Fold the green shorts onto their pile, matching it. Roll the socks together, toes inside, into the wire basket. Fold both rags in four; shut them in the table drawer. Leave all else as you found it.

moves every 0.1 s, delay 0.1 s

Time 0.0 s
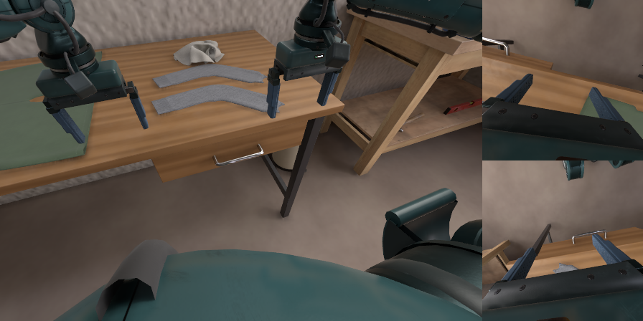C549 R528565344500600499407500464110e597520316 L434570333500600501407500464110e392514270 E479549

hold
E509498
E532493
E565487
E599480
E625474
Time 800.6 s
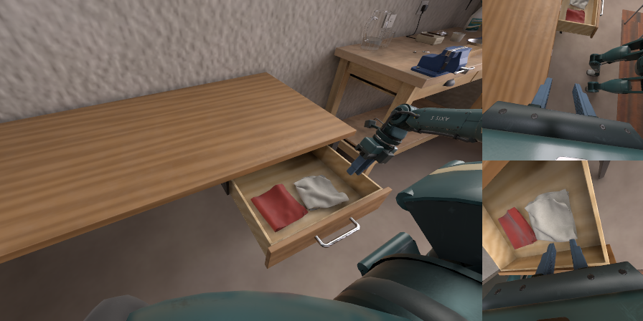C543 R592625370468595496590531531028e611540305 L399554300548583530541510409041e369529211 E471543

R495485495503493498500
R494486494503493498500
R493486493503493498503
R492486493503494498500
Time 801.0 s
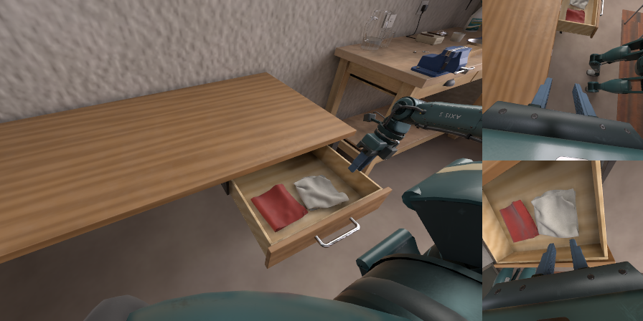C543 R589619368472596498587526542028e614539300 L399554300548583530541510409041e369529211 E471543

R492487493503494498500e506503488
R491488493503494498500e506504488 Le499503501
R491489493503494498500
R492490494502496499500
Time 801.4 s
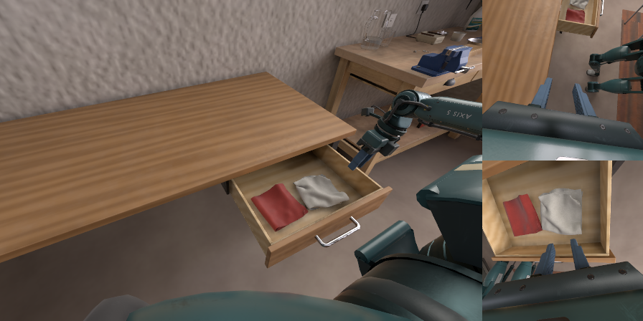C543 R586613365475597500584522550031e617540294 L399554300548583530541510409041e369529211 E471543

R494494495501497499500
hold
hold
hold
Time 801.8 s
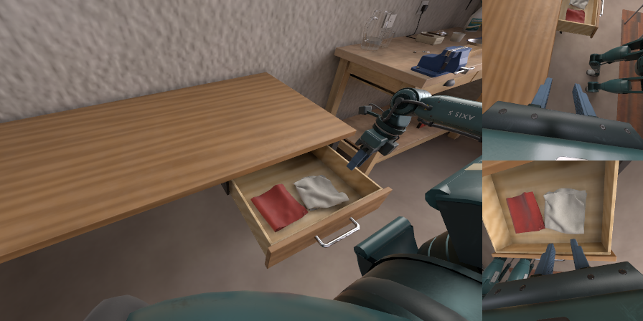C543 R584611364476597501582520554031e618540292 L399554300548583530541510409041e369529211 E471543

hold
Re501495500
Re500492500
Re500492501 Le501500500
R500499500
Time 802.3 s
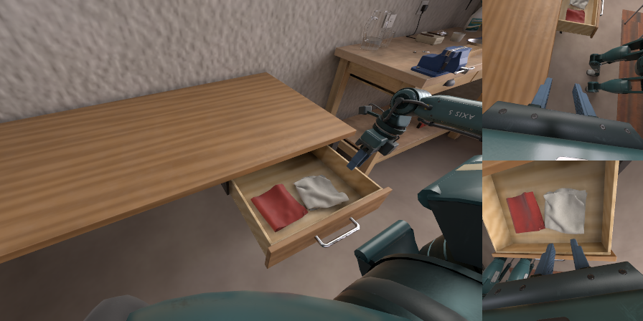C543 R584611364476597501582520554031e618539293 L399554300548583530541510409041e369529211 E471543

R500500499500500500500e499491502 Le500501500
Re500490501 Le501495499
hold
R500500500e498495501
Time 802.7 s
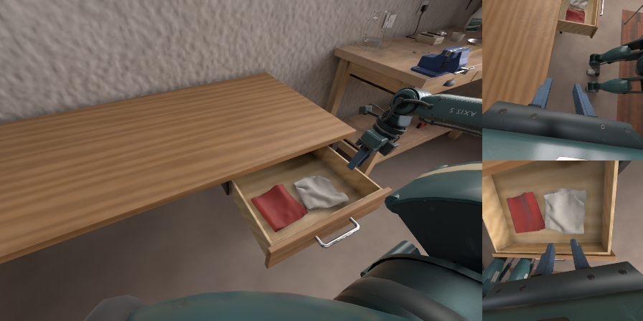C543 R584611363475597501582520554031e617536293 L399555300548583530541510409041e369529211 E471543

Re498494502
hold
Re498493502
hold
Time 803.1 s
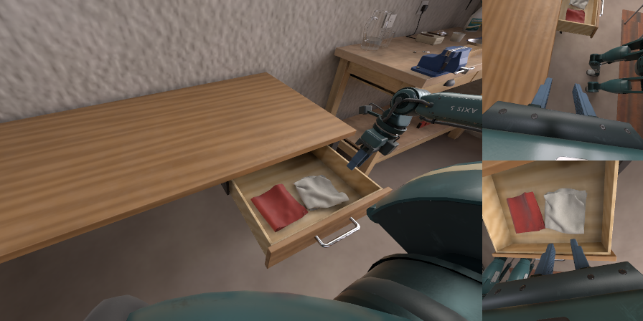C543 R584611363475597501582520554031e617533294 L399554300548583530541510409041e369528210 E471543

R500500500e497491503
Re497491504
hold
Re498492502
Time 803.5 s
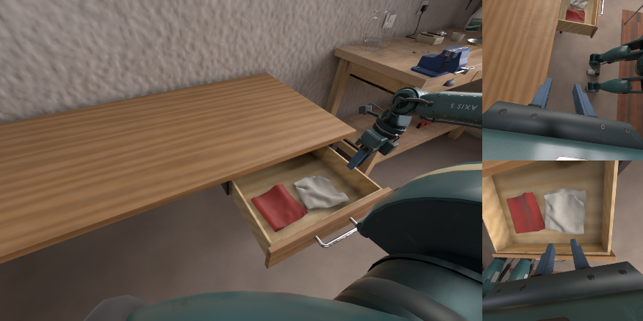C543 R584611363475597501582520554031e616530295 L399555300547583530541510409041e369528210 E471543

Re497490503
R500500497
R500500490503500500500e500483494
R501501480505501501500e501472486
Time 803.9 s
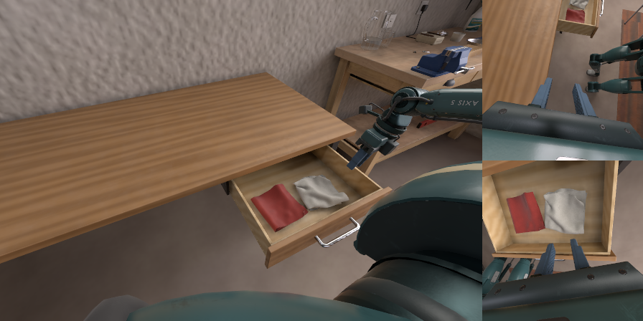C543 R584611363475597501582520554031e615526296 L399554300547583530541510409041e369528210 E471543

R502504469507503501500
R502507462509503501500
R501509459511503501500
R500512460511504502500
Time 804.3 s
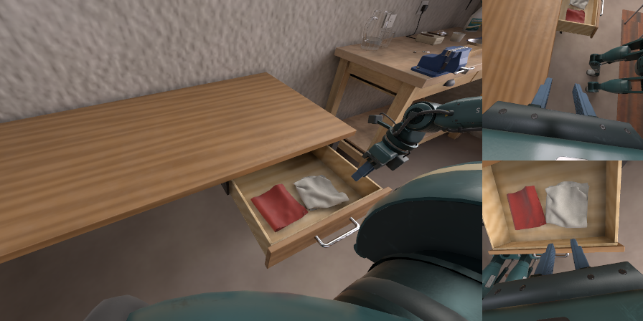C543 R584612352475596512583516553031e615513288 L399554300547583530541510409041e369528210 E471543

R498515462511504502500
R497518463512504502500
R495521465512504502500
R494524468511503502500
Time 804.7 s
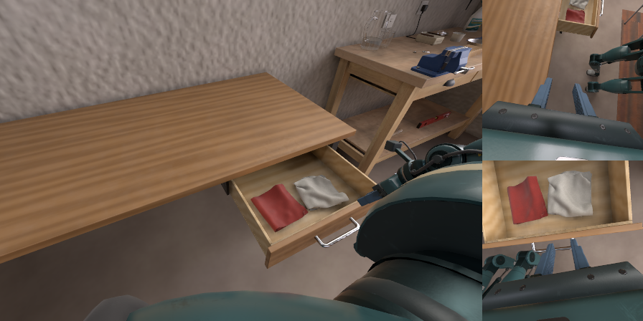C543 R584618335474592529586509550031e614505280 L399554300548583530541510409041e369528211 E471543

R493529472509503501500
R493532476509503501500
R493536481509503501500
R492538487509503501500
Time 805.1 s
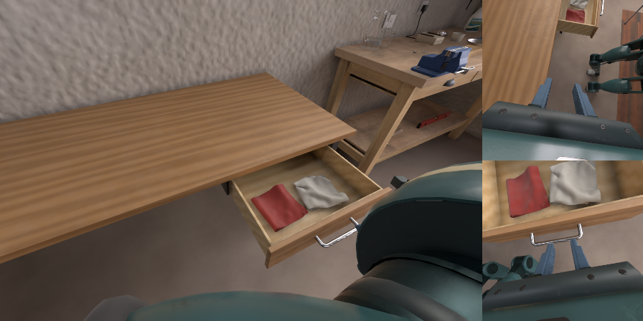C543 R581630322474586543588503547031e612509291 L399554300547583530541510409041e369528210 E471543

R491541495
R491540501
R492532504
R495521504
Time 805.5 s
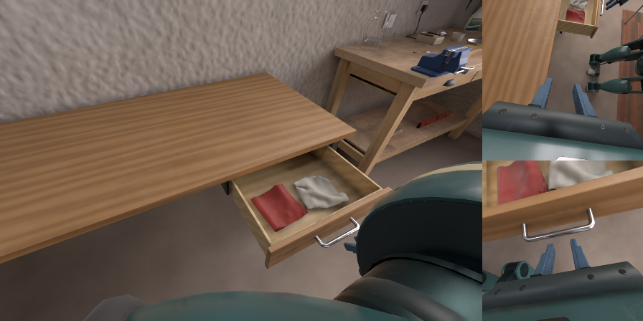C543 R578647319474582550589500545031e615529297 L399554300547583530541510409041e369528210 E471543

R497510503
hold
hold
hold
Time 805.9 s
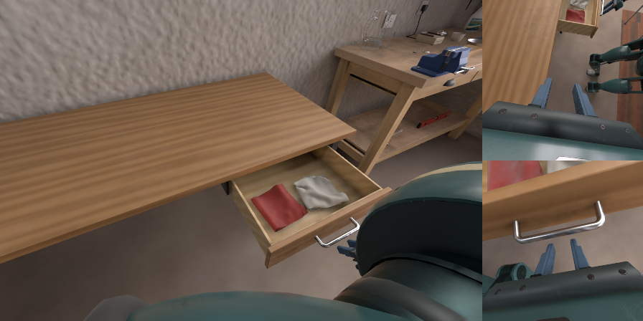C543 R576652320474583550589500545031e615536298 L399554300547583530541510409041e369528210 E471543

R499500503
R498500506
R497500507
R496500508
R495500509
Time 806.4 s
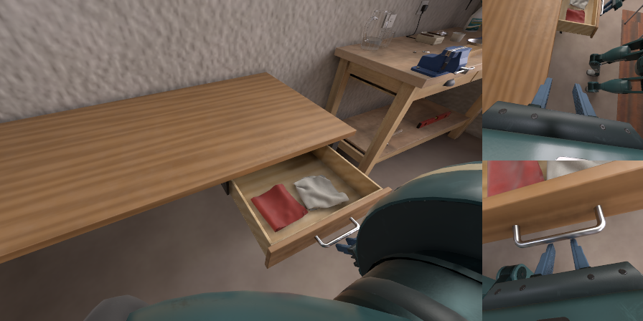C543 R575652322474583550589500545031e615536298 L399554300547583530541510409041e369528210 E471543

R495500510
R494499511
R493499515501501500500
R491499518
